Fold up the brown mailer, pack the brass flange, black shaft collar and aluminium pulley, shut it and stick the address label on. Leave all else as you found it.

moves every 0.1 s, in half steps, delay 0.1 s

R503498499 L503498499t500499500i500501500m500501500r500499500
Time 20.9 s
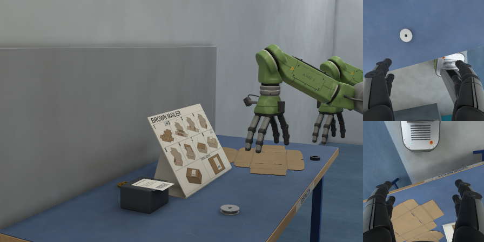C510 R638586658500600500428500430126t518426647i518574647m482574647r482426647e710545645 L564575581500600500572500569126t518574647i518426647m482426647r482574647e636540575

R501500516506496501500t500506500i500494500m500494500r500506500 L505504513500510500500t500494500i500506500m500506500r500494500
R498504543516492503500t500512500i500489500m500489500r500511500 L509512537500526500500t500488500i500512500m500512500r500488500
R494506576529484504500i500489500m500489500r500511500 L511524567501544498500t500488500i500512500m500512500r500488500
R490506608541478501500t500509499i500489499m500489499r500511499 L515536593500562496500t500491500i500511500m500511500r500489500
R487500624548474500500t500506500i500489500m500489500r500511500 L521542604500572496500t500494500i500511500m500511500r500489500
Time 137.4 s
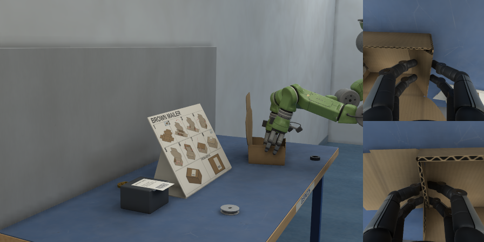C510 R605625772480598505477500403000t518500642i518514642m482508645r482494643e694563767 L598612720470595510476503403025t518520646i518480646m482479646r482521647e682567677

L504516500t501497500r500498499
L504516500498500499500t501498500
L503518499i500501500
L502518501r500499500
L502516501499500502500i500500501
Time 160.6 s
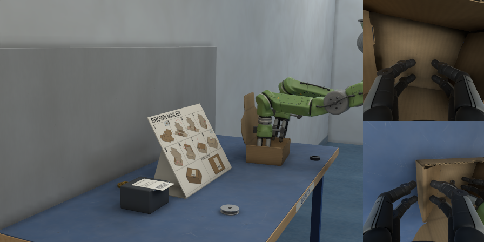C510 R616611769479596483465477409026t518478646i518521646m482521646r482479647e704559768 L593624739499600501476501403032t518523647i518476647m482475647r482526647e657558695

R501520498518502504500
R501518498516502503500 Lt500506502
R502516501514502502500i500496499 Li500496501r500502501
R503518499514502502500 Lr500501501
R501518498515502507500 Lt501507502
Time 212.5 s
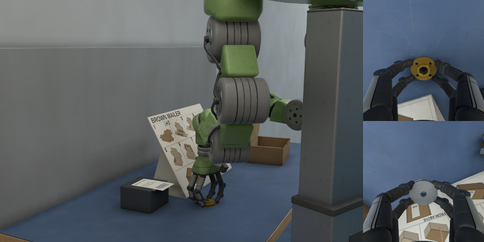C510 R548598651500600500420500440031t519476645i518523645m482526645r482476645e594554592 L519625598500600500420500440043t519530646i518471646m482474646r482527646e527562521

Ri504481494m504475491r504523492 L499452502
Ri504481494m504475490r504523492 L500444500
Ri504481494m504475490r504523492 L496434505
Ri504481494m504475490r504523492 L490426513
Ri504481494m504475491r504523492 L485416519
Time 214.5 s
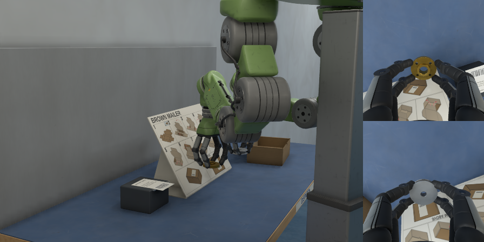C510 R555598658500600500422500437031t519476645i518523645m482526645r482476645e602554599 L524596608500600500422500437043t519530646i518471646m482474646r482526646e536552534

Ri504481494m504475491r504522492 B499461513
Ri504481494m504475491r504522492 B499457514
Ri504481494m504475490r504522492 B498454516
Ri504481494m504475490r504522492 B498451517
Ri504481494m504475490r504522492 B498447518
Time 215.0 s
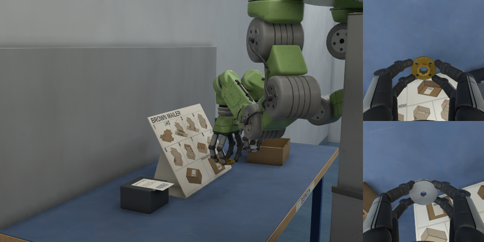C510 R567598670500600500426500433031t519476645i518523645m482526645r482476645e617554614 L539596619500600500426500433043t519530646i518471646m482474646r482526646e554552545

Ri504481494m504475491r504523492 B499445518
Ri504481494m504475491r504523492 B499443519
Ri504481494m504475490r504523492 B498440520
Ri504481494m504475490r504522492 B498437521
Ri504481494m504475490r504522492 B498436521
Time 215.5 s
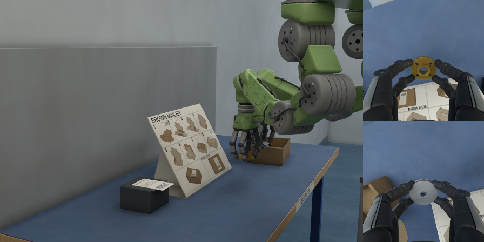C510 R582598688500600500431500428031t519476645i518523645m482526645r482476645e635554635 L558596635500600500431500428043t519530646i518471646m482474646r482526646e577552561

Ri504481494m504475491r504522492 B499435522
Ri504481494m504475491r504523492 B499435523
Ri504481494m504475490r504523492 B498434523
Ri504481494m504475490r504522492 B498433522
Ri504481494m504475490r504522492 B498432523
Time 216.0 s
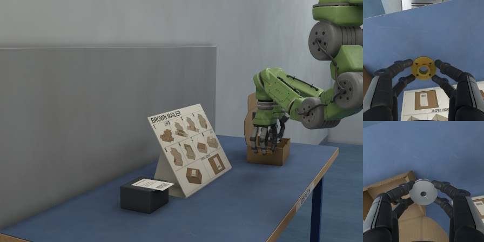C510 R597598710500600500437500422031t519476645i518523645m482526645r482476645e655554660 L578596654500600500437500422043t519530646i518471646m482474646r482526646e603552583

Ri504481494m504475491r504522492 B498433523
Ri504481494m504475491r504522492 B498433522
Ri504481494m504475490r504523492 Lt500488497i501515496m501511497r501492499 B499434522
Ri504481494m504475490r504522492 B499435522
Ri504481494m504475490r504522492 B498436522
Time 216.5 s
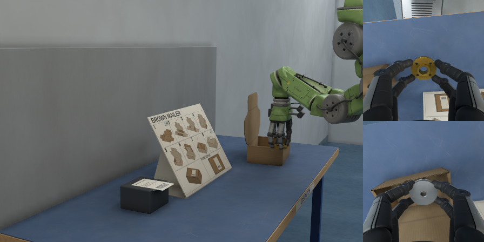C510 R612598733500600500444500417031t519476645i518523645m482526645r482476645e673554689 L597596676500600500444500417043t519530646i518471646m482474646r482527646e628552607

Ri504481494m504475491r504522492 B498438521
Ri504481494m504475491r504522492 B499440520
R502498496i504481494m504475490r504522492 B499442519
Ri504481494m504475490r504522492 B498445519
Ri504481494m504475490r504522492 B498447518
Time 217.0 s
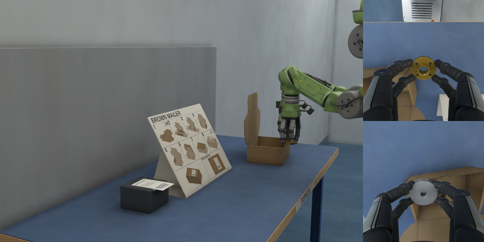C510 R622598755500600500451500413031t519476645i518523645m482526645r482476645e687554716 L612596697500600500451500413043t519530646i518471646m482474646r482527646e649552631

Ri504481494m504475491r504522492 B498450517
Ri504481494m504475491r504522492 B499454516
Ri504481494m504475490r504522492 B499457514
Ri504481494m504475490r504522492 B499460513
Ri504481494m504475490r504522492 B498464512
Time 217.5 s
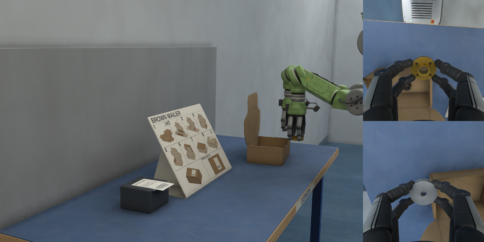C510 R629598772500600500456500410031t519476645i518523645m482526645r482476645e697554738 L623596714500600500456500410043t519530646i518471646m482474646r482527646e664552651

Ri504481494m504475491r504522492 B499468511
Ri504481494m504475491r504522492 B499472510
Ri504481494m504475490r504522492 B499477508
Ri504481494m504475490r504522492 Lt499488497i501515496m501511497r501492498 B499481506
Ri504481494m504475490r504522492 B500485505
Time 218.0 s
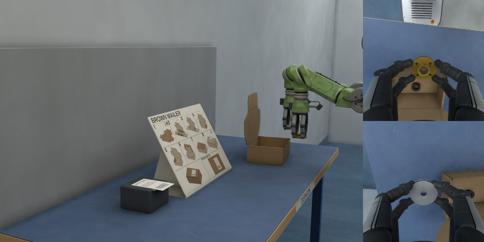C510 R633598783500600500460500409031t519476645i518523645m482526645r482476645e702554752 L629596725500600500460500408043t519530646i518471646m482474646r482527646e673552664

Ri504481494m504475491r504522492 B500490504
Ri504481494m504475491r504522492 B499494502
Ri504481494m504475491r504522492
Ri504481494m504475490r504522492
Ri504481494m504475490r504522492
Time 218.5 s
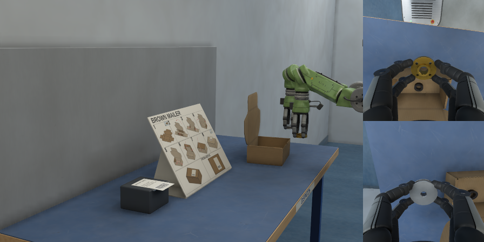C510 R634598786500600500460500408031t519476645i518523645m482526645r482476645e704554757 L630596727500600500461500408043t518530646i518471646m482474646r482527646e676552668

Ri504481494m504475491r504522492
Ri504481494m504475491r504522492
Ri504481494m504475491r504522492
Ri504481494m504475490r504522492
Ri504481494m504475490r504522492
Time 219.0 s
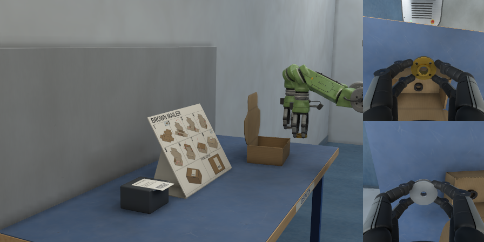C510 R634598786500600500460500408031t519476645i518523645m482526645r482476645e704554757 L630596727500600500461500408043t518530646i518471646m482474646r482527646e676552668

Ri504481494m504475491r504522492
Ri504481494m504475491r504522492
R491498496i504481494m504475491r504522492 L484500501
R466500493500496500500i504481494m504475490r504522492 L441504513500498500500
R455500493i504481494m504475490r504522492 L405508520
R470500497500498500500i504481494m504475491r504522492 L389510522500498500500
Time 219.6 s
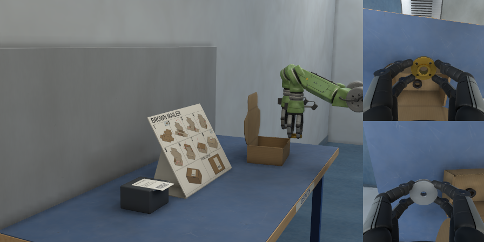C510 R630598785500600500462500408031t519476645i518523645m482526645r482476645e701553758 L622597729501600500461500408043t518530646i518471646m482474646r482527646e672552671

R492500499i504481494m504475491r504522492 L406506519501498503500
Ri504481494m504475491r504522492 L452500509
Ri504481494m504475490r504522492
Ri504481494m504475490r504522492
Ri504481494m504475490r504522492
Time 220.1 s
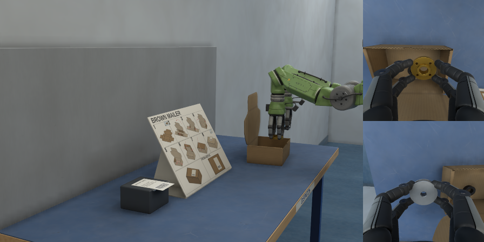C510 R627599785500600500462500407031t519476645i518523645m482526645r482476645e698553758 L606599732500600500462500407043t518530646i518471646m482474646r482527646e661551680

Ri504481494m504475491r504522492
R497500501i504481494m504475491r504522492
R497500503i504481494m504475490r504522492 L497500501
R497502501i504481494m504475490r504522492
R500500500i504481494m504475490r504522492 L503498499
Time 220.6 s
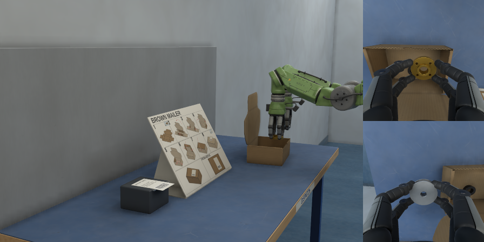C510 R626599785500600500462500407031t519476645i518523645m482526645r482476645e697553758 L605599732500600500462500407043t518530646i518471646m482474646r482527646e661551680

Ri504481494m504475491r504522492
Ri504481494m504475491r504522492
Ri504481494m504475490r504522492
Ri504481494m504475490r504522492 L500508500e499494502
Ri504481494m504475490r504522492 L502546501
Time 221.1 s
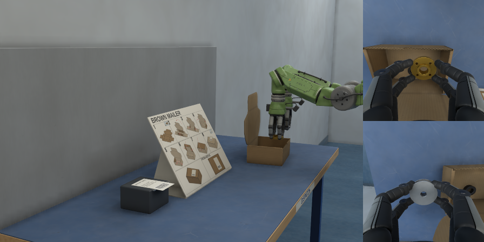C510 R626599785500600500462500407031t519476645i518523645m482526645r482476645e697553758 L605599733500600500462500407043t518530646i518471646m482474646r482527646e661551680

Ri504481494m504475490r504522492 L504582502
Ri504481494m504475490r504522492 L504586500
Ri504481494m504475490r504522492 L503570499
Ri504481494m504475490r504522492 L503554499
Ri504481494m504475490r504522492 L503542499
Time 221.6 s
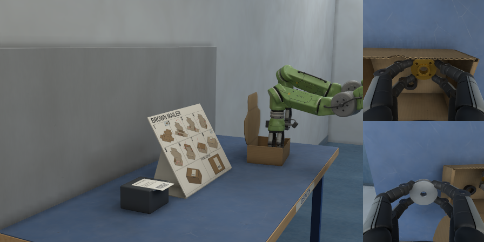C510 R626599785500600500462500407031t519476645i518523645m482526645r482476645e697553758 L606619733500600500462500407043t518530646i518471646m482474646r482527646e661557679

Ri504481494m504475490r504522492 L503530499
Ri504481494m504475490r504522492 L503520499
Ri504481494m504475490r504522492
Ri504481494m504475490r504522492
Ri504481494m504475490r504522492
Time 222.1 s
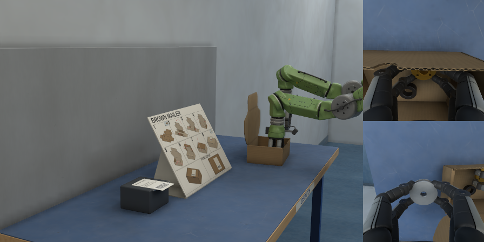C510 R626599785500600500462500407031t519476645i518523645m482526645r482476645e697553758 L606624733500600500462500407043t518530646i518471646m482474646r482527646e661560679

Ri504481494m504475490r504522492
Ri504481494m504475490r504522492 L501498498
Ri505481494m504475490r504522492
Ri505481494m504475490r504522492
Ri505481494m504475490r504522492
Ri505481494m504475490r504522492 Lt500491498i501512497m501509498r501493498
Ri505481494m504475490r504522492 Lt500497499i500505499m500503499r500497499
Ri505481494m504475490r504522492 Lt500501500i500499500m500499500r500501500
Ri505481494m504475490r504522492 Lt500501500i500499500m500499500r500501500
Ri505481494m504475490r504522492 Lt500502500i500498500m500498500r500502500
Ri505481494m504475490r504522492 L503500499t500502500i500498500m500498500r500502500
Ri505481494m504475490r504522492 Lt500505500i500495500m500494500r500507500
Ri505481494m504475490r504522492 Lt500506500i500494500m500491500r500508500
Ri505481494m504475490r504522492 Lt500503500i500493500r500509500
Ri505481494m504475490r504522492 Li500494500r500507500
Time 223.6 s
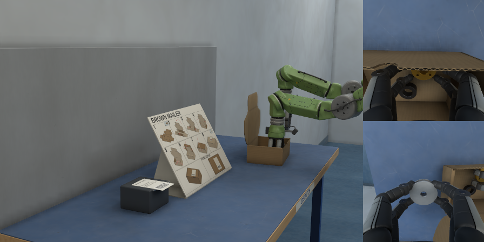C510 R626599785500600500462500407031t519476645i518523645m482526645r482476645e697553758 L606624733500600500462500407054t518536647i518466646m482468646r482533646e662560679

Ri505481494m504475490r505522492 Li500495500r500505500
Ri505481494m504475490r505522492
Ri505481494m504475490r505522492 Li500497501
Ri505481494m504475490r505522492 Li500499501r500501501
Ri505481494m504475490r505522492 L501496498r500499501
Ri505481494m504475490r505522492 L501478498r500498500
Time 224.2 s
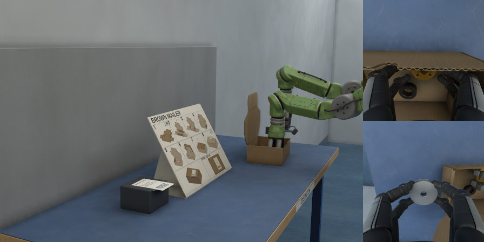C510 R626599785500600500462500407031t519476645i518523645m482526645r482476645e697553758 L606624733500600500462500407061t518537647i518460647m482463646r482540647e661560679

Ri505481494m504475490r505522492 L501454498i500502500r500497500
Ri505481494m504475490r505522492 L503428499i500503500
R501498494t498515494i505481494m504475490r505522492 L503412499i500503500
R489498462i505481494m504475490r505522492 L502420496
R472498426i505481494m505475490r505522492 L500440496
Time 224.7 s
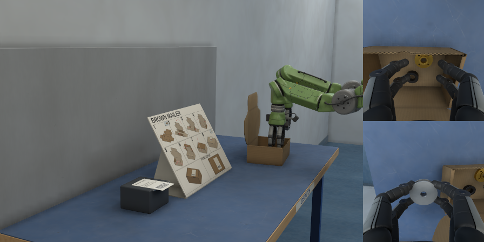C510 R626599784500600500462500407031t518476645i518523645m482526645r482476645e697553758 L606608733499600501462500407059t518537647i518462647m482463646r482537647e662555679

R465498412i505480493m504474489r505523491 L496462489
R467500413t499517494i505479493m504473489r504524491 L492476479
R472500421i505479493m504472489r504525491 L488486468
R474500431i505478492m504472488r504525490 L484488458
R478500442i505478493m504472489r504525491 L478488446
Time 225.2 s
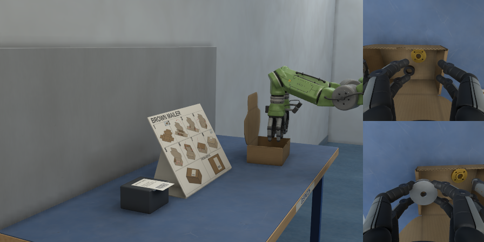C510 R617599762500600500462501407031t518476645i518523645m482526645r482476645e693551753 L603600728500600500462500407059t518537647i518462647m482463646r482537647e661551678

R481500450i505479493m504473489r504525491 L474490436
R488502459i505479493m504473489r504524491 L470492427
R492504470i505479493m504473489r504524491 L467494419
R496510480t499516494i505479493m504473489r504524491 L464496409
R497520492i505480493m504473489r504524491 L463498408
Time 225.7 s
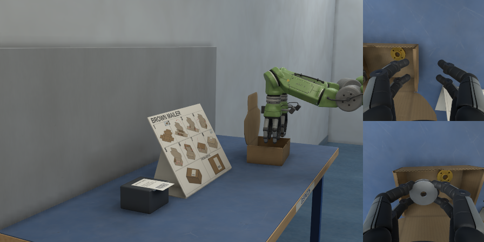C510 R613601750500600500462500407031t518476645i518523645m482526645r482476645e689550750 L595598708500600501462501407059t518537647i518462647m482463646r482537647e661551672

R501554498i504480493m504473489r504524491 L475498438
R503588499i504479493m504473489r504524491 L492498479
R504590502i504479493m504473489r504524491
R502570501i504479493m504473489r504524491
R502548501i504479493m504473489r504524491
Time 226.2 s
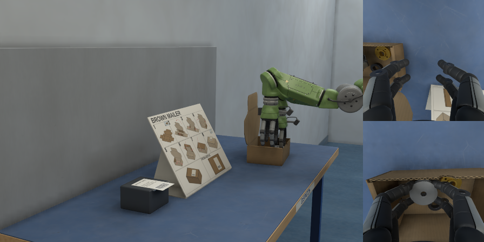C510 R612619750501600500462500407031t518476645i518523645m482526645r482476645e689556749 L590598698500600500462500407059t518537647i518462647m482463646r482537647e660551668

R504532500i504479493m504473489r504524491
R504514500i504479493m504473489r504524491
Ri504479493m504473489r504524491
Ri504479493m504473489r504524491
Ri504479493m504473489r504524491
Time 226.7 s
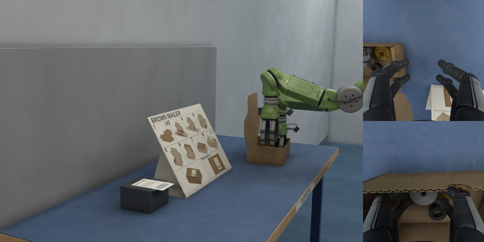C510 R612625750500600500462500407031t518476645i518523645m482526645r482476645e690559749 L590598698500600500462500407059t518537647i518462647m482463646r482537647e660551668

Ri504479493m504473489r504524491
Ri504479493m504473489r504524491
Ri504479493m504473489r504524491 L503498499
R504498500i504479493m504473489r504524491 L505496498
Ri504479493m504473489r504524491
Ri504479493m504473489r504524491
Ri504479493m504473489r504524491
Ri504479493m504473489r504524491
Rt499509497i503488497m502484495r502514496 L500494500506488496500t500495500i500505500m500505501r500495500
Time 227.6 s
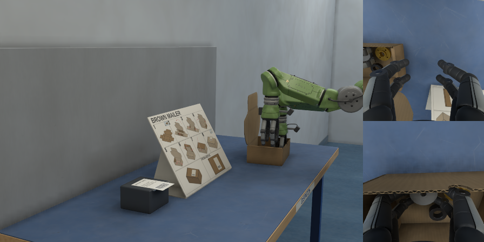C510 R613625750500600500462500407031t518476645i518523645m482526645r482476645e690559749 L591597697500600500462500407059t518537647i518462647m482463646r482537647e660551668

Rt500501500i500499500m500498500r500501500 L498484499516464490500t500489500i500511500m500510501r500489500
Rt500499500i500501500m500501500r500499500 L494476499524448487500t500488500i500512500m500512500r500488500e483480490
Rt500499500i500502500m500501500r500499500 L489472499526444481500t500488500i500513500m500512500r500488500
Rt500499500i500502500m500502500r500499500 L486468502528444478500t500497500i500505499m500505499r500495499
Rt500498500i500502500m500502500r500498500 L482466505528446473500t500490497i500516495m500516495r500484495e466476489
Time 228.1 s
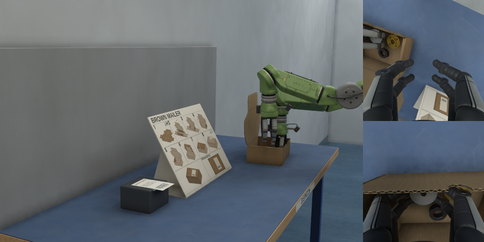C510 R613625750500600500462500407035t519474646i518525646m482528646r482473646e690559749 L589593698507598517496517402035t518525647i518474647m482474647r482526647e657546666

R502502501t500491500i500510500m500509500r500492500e498502499 L478466505527448470500t500497500i500504500m500503500r500496500e459476488
R502508501t499486500i500515500m500514500r500486500e498510499 L473464507526450468500t500493498i500510497m500509498r500491498e456470486
R503514499t499487501i500517501m500515501r500485501e498510499 L470462508527454464500t500502501i500497502m500496502r500504502e451462487
R504520500t500494501i500516501m500514501r500486501e500508500 L468462507526458461500t500502501m500498501e448466485
R504524500i500514501m500511501r500488501e500508500 L465462508525460459500e446474484
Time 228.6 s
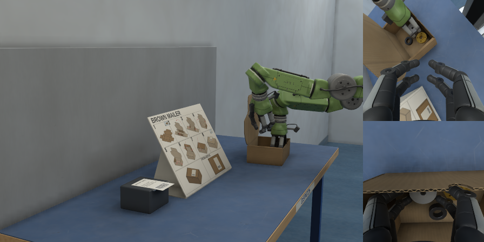C510 R612625750499600500462500407056t518462646i518534645m482537645r482465645e690560749 L583583701520586547549533419017t518517645i518485645m482484645r482516645e646538663

R506526501i500512501m500509501r500490501e500510500 L463464509526462457500r500502501e444486483
Ri500512501m500508501e503508499 L460462515525464454500e444492483
Rt499497501i500511502 L462460525527468451500e444494488
Rr500494501e504508500 L466460546528472449500e448504498
L471460577528478449500
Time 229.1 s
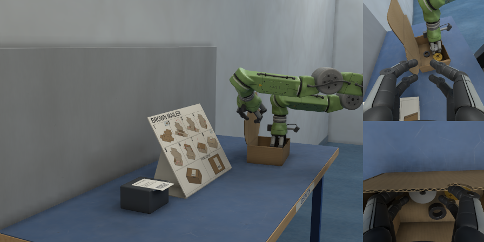C510 R612625750499600500462500407061t519462646i518539645m482541646r482459646e689560749 L573572705531560574584519450024t518520647i518481646m482481646r482520647e630533659

Rr500495502 L481466581523484460500
Rm500506502r500496502 L491482549512490479500
Ri500511502m500505502 L498496514504496495500
Rr500496502
Rt500499500i500503501m500499500r500500501
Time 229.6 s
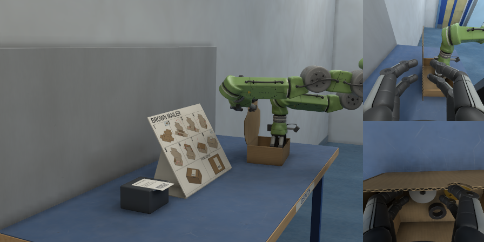C510 R612624750499600500462500407063t518461647i518540646m482543647r482459647e689560749 L569564719536537586592499462024t518520647i518481646m482481646r482520647e623532661

Rt500504500i500495500m500495500r500505500 L499502502
Rt500509499i500488499m500488499r500513499 L499502506
Rt500514498i500481497m500481497r500520497e503506499 L510500531e514520513
Rt500514497i500481497m500481497r500521497e503504499 L524500559e524534524
Rt500510498i500487498m500487498r500514498 L528500568
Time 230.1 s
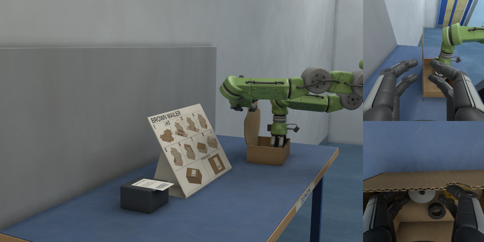C510 R611625749499600500462500407055t518464646i518535646m482538646r482463646e689560749 L570564721535537586593500462024t518520647i518481646m482481646r482520647e624534663

Rt500509500i500496500m500495500r500504500 L527498565
Rt500506501i500498502m500503502r500500501 L525500555
Rt500504501i500500502m500505502r500498502 L520502547
Ri500501501m500506501r500496501 L511500529
Rt500502500i500502501r500496501
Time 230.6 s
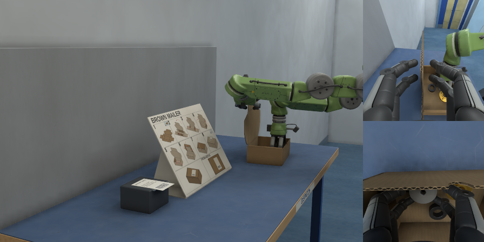C510 R612625750500600501462501407045t518467646i518528645m482526645r482473645e689560749 L577565738535538586592500462024t518520647i518481646m482481646r482520647e630539669

Ri500503501m500507501r500495501
Rt500501500
Ri500504502m500506502r500495501
hold
Rt500501501r500495501
Rm500507502r500495501 L499500502
hold
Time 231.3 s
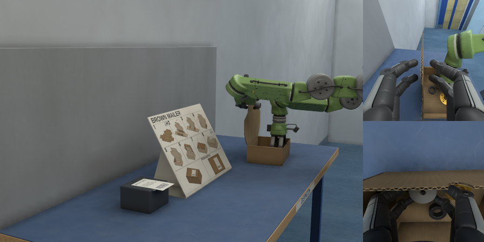C510 R612625750499600501462500407045t518467646i518528645m482528645r482472645e689560749 L577565739535537586593500462024t518520647i518481646m482481646r482520647e630539669

hold
Lt500498500i500502500m500501500r500498500
Lt500495500i500505500m500504500r500495500
hold
Lt500495500i500505500m500504500r500495500
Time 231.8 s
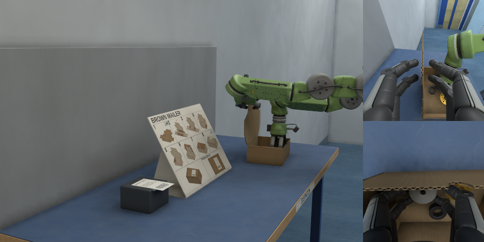C510 R612625750499600501462500407045t518467646i518528645m482529645r482470646e689560749 L577565739535537586593500462018t518517647i518483647m482482646r482517647e630539669

Lt500496500m500504500r500496500
Lt500494498i500508497m500507498r500492497
L500500500501500503500t500499500i500501500m500501500r500498500
L505500498508500521500m500501500
L511498496516500542500m500499501
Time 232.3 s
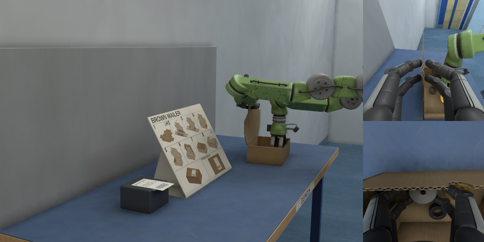C510 R612625750500600501462500407045t518467646i518528645m482529645r482470646e689560749 L577565739534537586592503462006t518511646i518489645m482488645r482511646e630540669

L516498494522500552500
L516500494524500553500
L516504494522500554500
L516506494522500554500
L515510496523502555500i500504499
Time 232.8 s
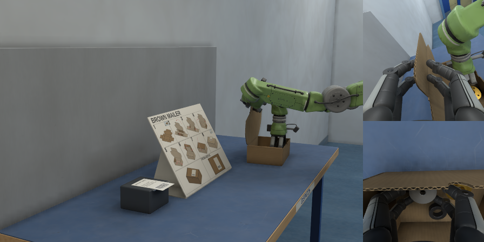C510 R612625750499600501462500407045t518467646i518528645m482529645r482470646e689560749 L580564737516532593578553468013t518513647i518484648m482488646r482515647e644551666

L515512496523502555500
L515514496522500554500i500508498r500495498
L512518497522500554500i500510497r500494498
L510520498523502555500i500511496r500493497
L509522500523502555500i500513496r500492498
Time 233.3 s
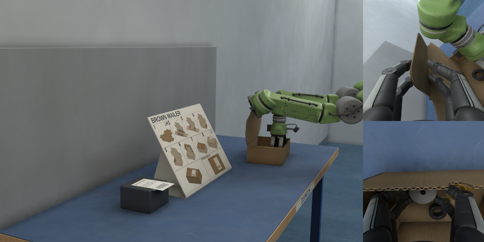C510 R612625750499600501462500407045t518467646i518528645m482529645r482470646e689560749 L584567736504517599541590483016t518513647i518481648m482488646r482516647e656561663

L507524499523500555500i500514496r500492498
L504526500523500556500i500514495r500492498
L502526501522500558500i500515495
L499526502524500559500i500516495
L499526502523500555500i500516495r500493498
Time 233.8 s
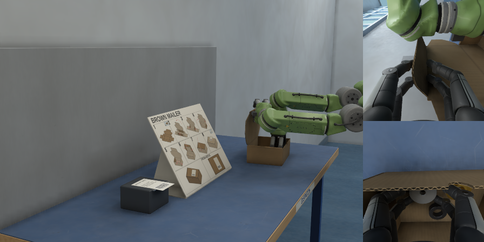C510 R612625750499600501462500407045t518467646i518528645m482529645r482470646e689560749 L586571735501495600489599505013t518513647i518483648m482488646r482513647e661568662

L497522503519500546500
L497510503507500519500i500514494
L499498502493500486500i500512495
L500486500481500459500
L498480499476500443500
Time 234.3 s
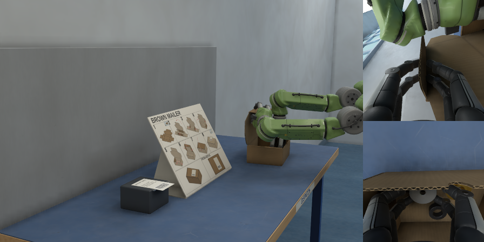C510 R612625750499600501462500407045t518467646i518528645m482529645r482470646e689560749 L586574735502489599474596511006t518513647i518490646m482488646r482512647e659570662

L496480500475500438500i500508496
L495482502476500441500i500507497r500495497
L494484499477502444500i500505497
L491486496477502444500i500503498
L488488492478500448500i500502499e472468503
